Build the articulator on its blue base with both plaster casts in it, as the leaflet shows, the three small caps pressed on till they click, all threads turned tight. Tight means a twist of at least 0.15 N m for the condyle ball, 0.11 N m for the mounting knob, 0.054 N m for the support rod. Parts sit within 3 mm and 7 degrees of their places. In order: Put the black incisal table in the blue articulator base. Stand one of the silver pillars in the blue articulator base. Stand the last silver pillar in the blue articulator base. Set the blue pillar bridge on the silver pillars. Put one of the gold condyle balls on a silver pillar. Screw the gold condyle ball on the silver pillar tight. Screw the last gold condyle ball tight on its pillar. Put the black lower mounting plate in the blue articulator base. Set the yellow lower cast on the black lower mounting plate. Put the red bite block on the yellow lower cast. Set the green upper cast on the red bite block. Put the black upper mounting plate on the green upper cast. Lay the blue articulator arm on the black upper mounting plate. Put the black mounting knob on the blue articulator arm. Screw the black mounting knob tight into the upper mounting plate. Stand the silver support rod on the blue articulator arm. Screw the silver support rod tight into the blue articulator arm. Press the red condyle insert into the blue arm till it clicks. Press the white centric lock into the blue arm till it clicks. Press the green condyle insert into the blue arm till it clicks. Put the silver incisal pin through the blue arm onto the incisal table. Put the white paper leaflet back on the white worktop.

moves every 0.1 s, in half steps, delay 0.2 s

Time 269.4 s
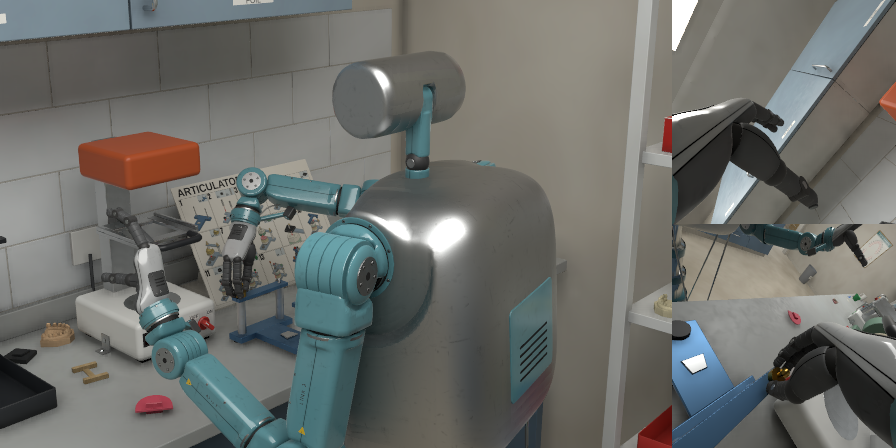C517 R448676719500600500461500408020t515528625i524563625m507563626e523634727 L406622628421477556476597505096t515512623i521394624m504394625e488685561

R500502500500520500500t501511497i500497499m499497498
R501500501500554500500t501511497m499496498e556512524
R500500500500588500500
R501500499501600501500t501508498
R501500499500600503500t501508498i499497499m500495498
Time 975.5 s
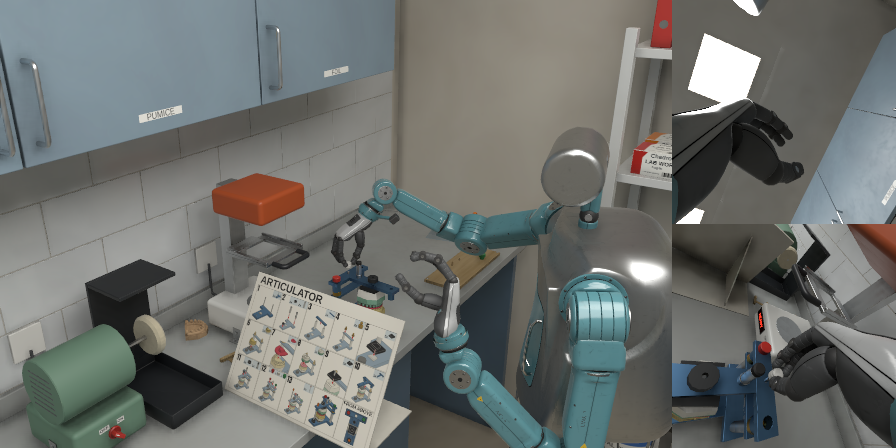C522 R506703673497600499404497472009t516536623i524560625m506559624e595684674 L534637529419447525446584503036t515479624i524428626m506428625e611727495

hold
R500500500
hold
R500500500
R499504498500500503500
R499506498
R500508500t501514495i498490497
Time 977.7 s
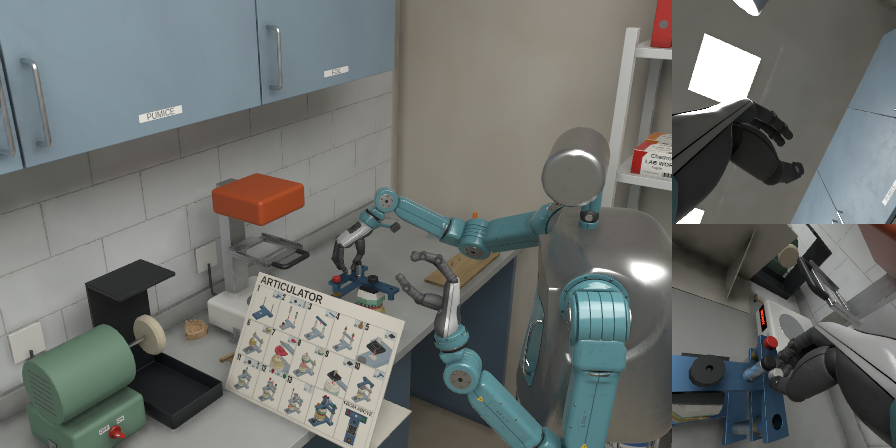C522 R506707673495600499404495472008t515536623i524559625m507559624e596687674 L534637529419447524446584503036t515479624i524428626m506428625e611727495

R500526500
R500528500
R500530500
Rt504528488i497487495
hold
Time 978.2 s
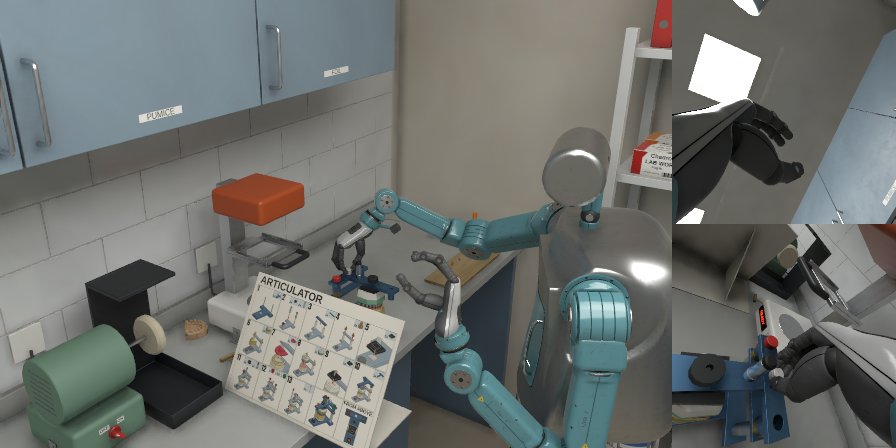C522 R506708673494600499404494472008t515535623i524558624m507558624e597687674 L534637529419447524446584503036t515479624i524428626m506428625e611727495

hold
R503520500
R503512500
R500508500
R500502500
R502498499
R500496500
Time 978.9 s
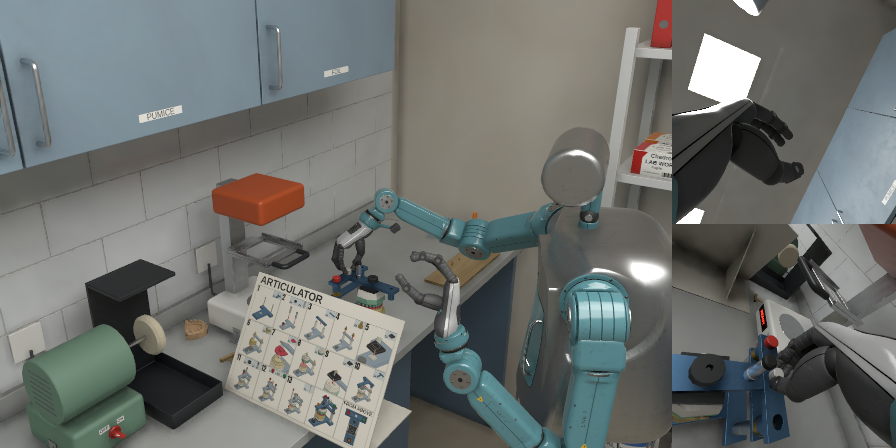C522 R506707673495600499404495472008t515536623i523559625m507559624e596687674 L534637529419447524446584503036t515479624i524428626m506428625e611727495

R500494500
R500492500t503521492i498488496m498490495
Rt503519493i498489496m498491496
Rm499491496
Rt503521492m500491496
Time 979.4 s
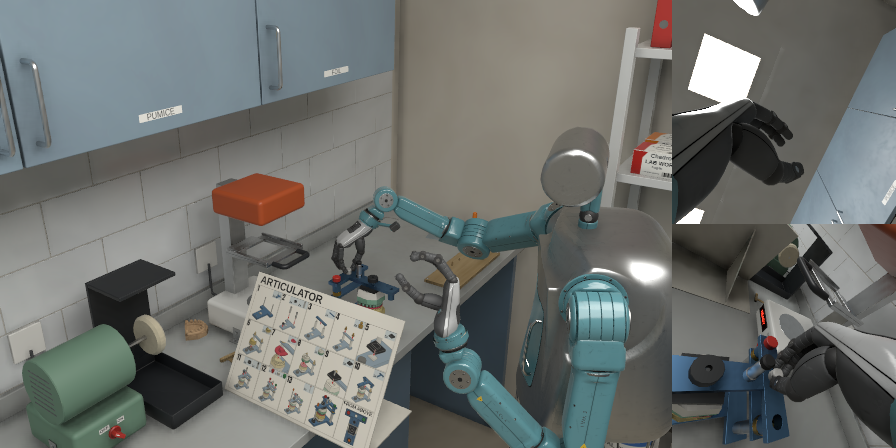C522 R506706673496600499404496472008t515536623i524560625m506558624e596686674 L534637529419447525446584503036t515479624i524428626m506428625e611727495

Rt503524490i498487495m500490495
R500500500t504528487i497485494m500488494
R500502500t504528488i497485494
R500504500m499488494
R502504499
R502504499t503521492i498488496m499491496
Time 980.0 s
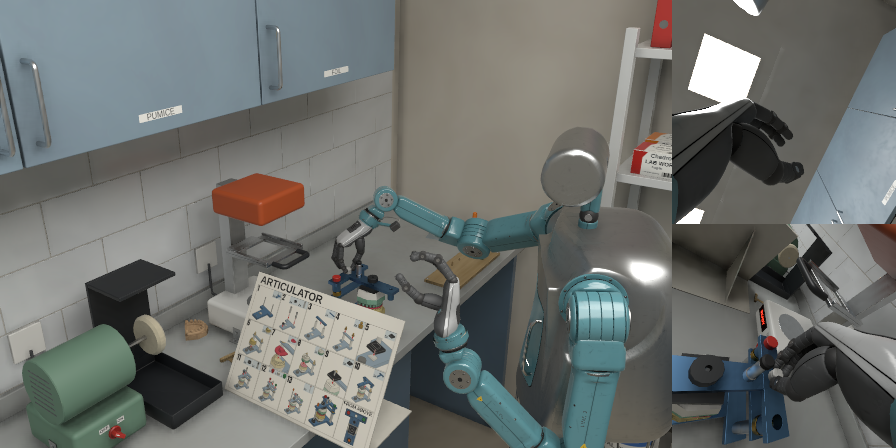C522 R506707673495600499404495472008t515536624i524559625m507558624e596686674 L534637529419447525446584503036t515479624i524428626m506428625e611727495

Rt503519493i498489496m500492496
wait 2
Rt501510497i499495498m500496498
Rt500501500i500500501m499500500
Rt500499500i500501500m500501500
Rt500499500i500501500m500501500
Rt500498500i500502500m500502500
R500502500t500498500i500503500m500502500
Rt501491500i500508500m500509501
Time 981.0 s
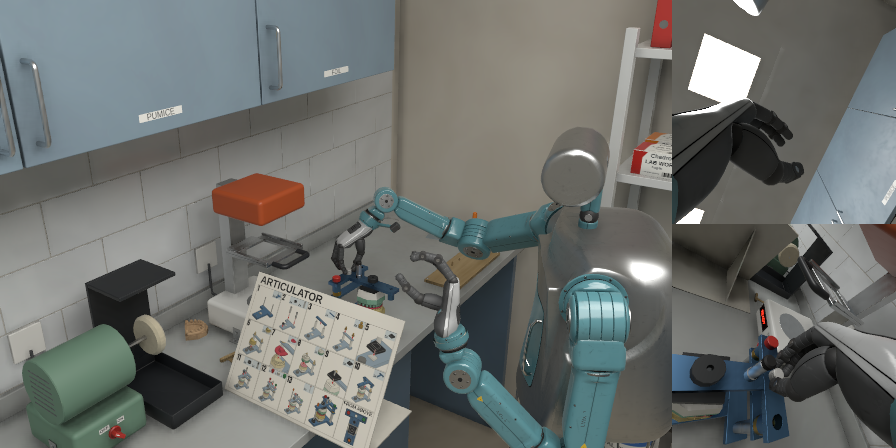C522 R506707673495600499404495472012t514533624i524561626m506561624e596686674 L534637529419447525446584503036t515479624i524428626m506428625e611727495

Rt501492500i500506499m501510500
Ri500504500m501505500
hold
R500490500
R500470500
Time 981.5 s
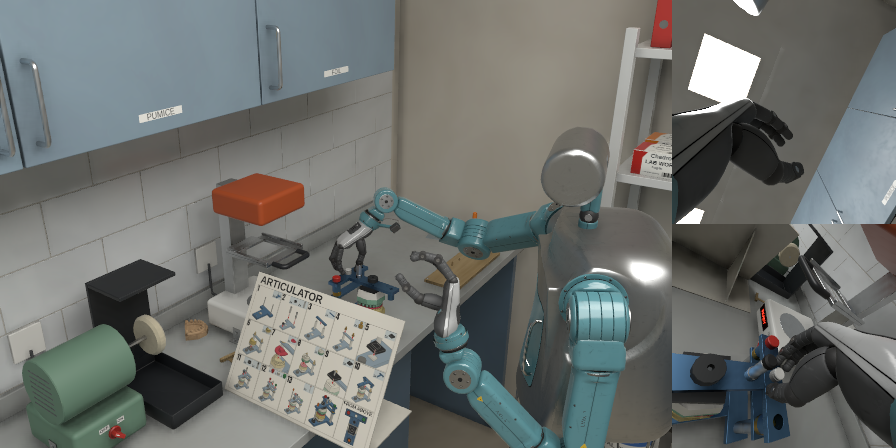C522 R506708673496600499404496472029t515525624i524569625m507570625e596686674 L534637529419447525446584503036t515479624i524428626m506428625e611727495

R500452500
R500444500
R500454500
R500478500
R500496500
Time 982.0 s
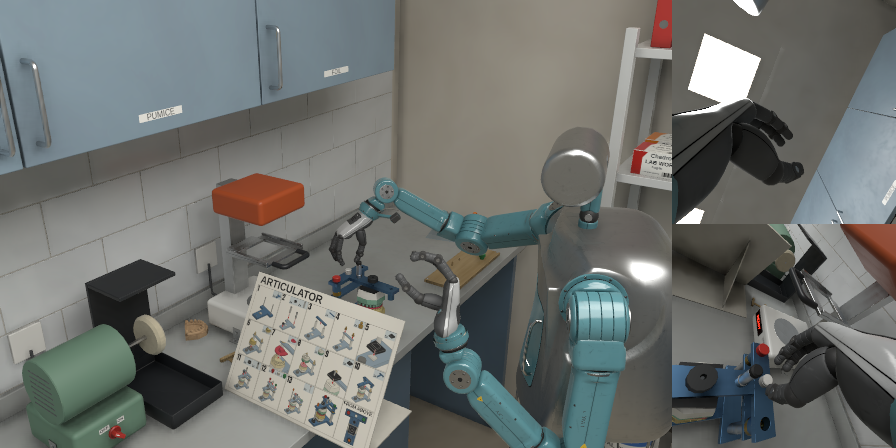C522 R506697673495600499404495472029t515525624i524569626m507569625e594681675 L534637529419447524446584503036t515479624i524428626m506428625e611727495

hold
hold
R500500503500502500500
R505502512500506500500
R512504534499514498500e507508502
R523506559497524497500e514512504
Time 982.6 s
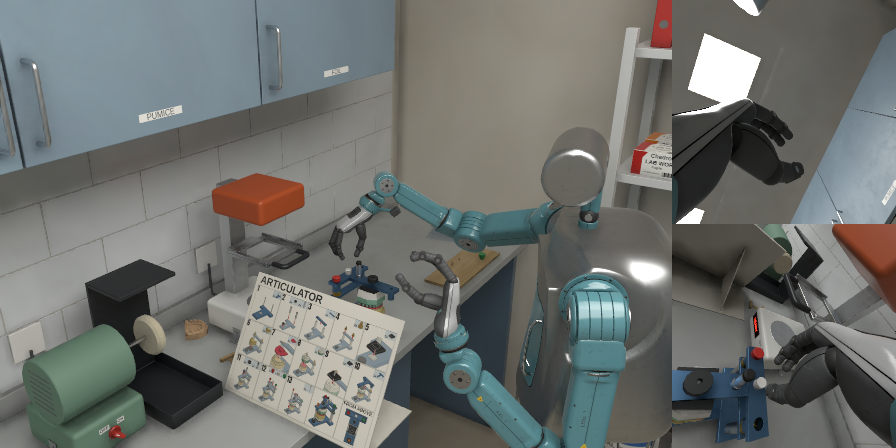C522 R507696674496600499404496474029t515525624i524569626m507569625e594681675 L534637529419447524446584503036t515479624i524428626m506428625e611727495

R536510582497536497500e523516509
R552510605499546496500e531520513
R570514623498554494500e538522515
R590516638498564494500e544524516
R612514649498572494500e550522516
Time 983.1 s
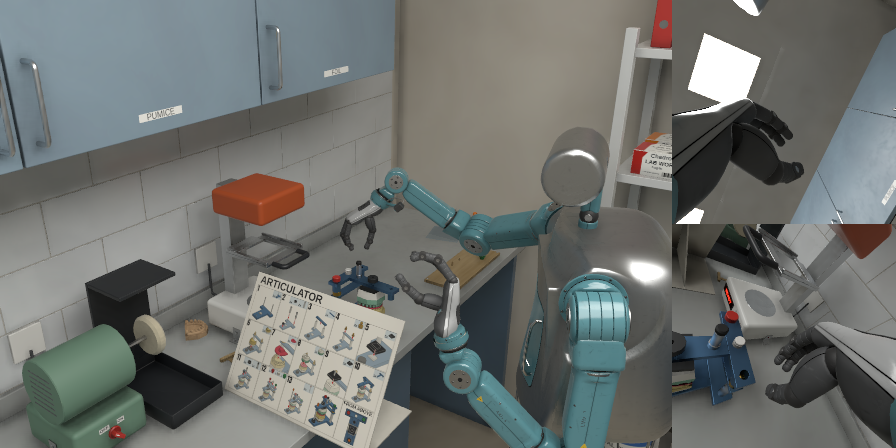C522 R518698698498600498400499509029t515525624i524569626m507569625e601686678 L534637529419447525446584503036t515479624i524428626m506428625e611727495

R636514650498578494500e555522517
R659512649499582493500e560520516
R675506641499586493500e560516516
R688500625501588494500e560512516
R693494605503586495500e560510513
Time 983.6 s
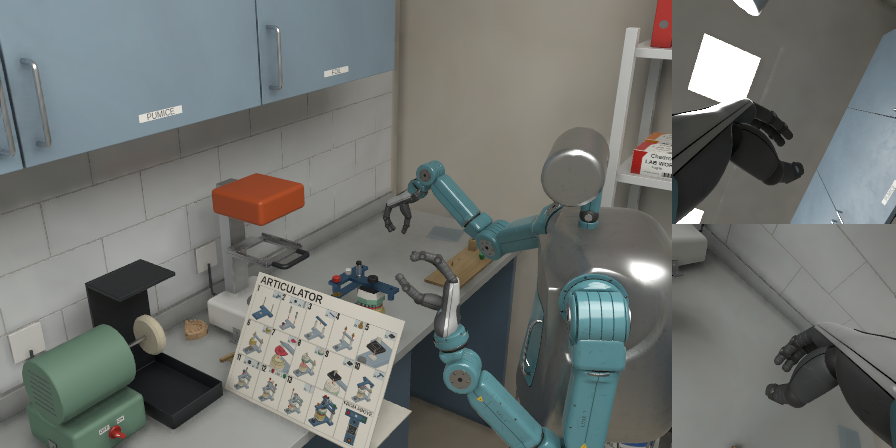C522 R555702739500600495432504574029t515525624i524569626m507569625e616691683 L534637529419447525446584503036t515479624i524428626m506428625e611727495

R689490585503580495500e556506511
R680484564505574496500e550502511
R662484546505566496500e545500507
R638482529506556495500
R611484518505546496500
